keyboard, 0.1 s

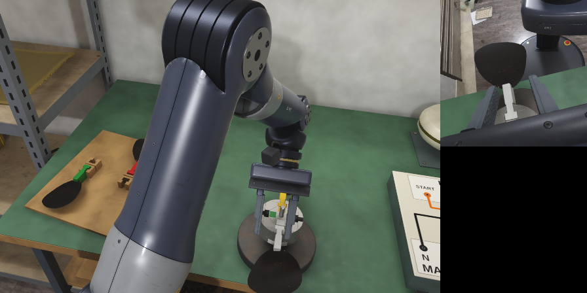R 111 567 427, -13 74 -66, -98 -1 18, 46. Base. Camera 692, 1 65 76, 100 -2 0

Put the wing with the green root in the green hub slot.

> a19 r3 w9 q5
